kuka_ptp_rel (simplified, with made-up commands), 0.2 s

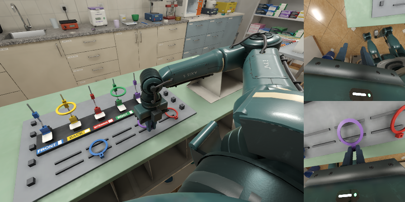R joints 110 71 -122 129 -94 76 67, 339 -286 49, 0 0 -100, -18 -98 0, 11. L joints 119 66 -93 118 112 -105 25, 360 280 249, 0 0 -100, -50 -87 0, 40. Torso joints 367. Base. Head -43 40. Camera 91 -58 465, 56 -52 -64, -68 -73 0

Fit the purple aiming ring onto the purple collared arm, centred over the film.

R: PTP_REL {A1 3.83, A2 1.09, A3 3.66, A4 0.49, A5 5.16, A6 5.22, A7 -1.59}
R: GRIP(0.4)
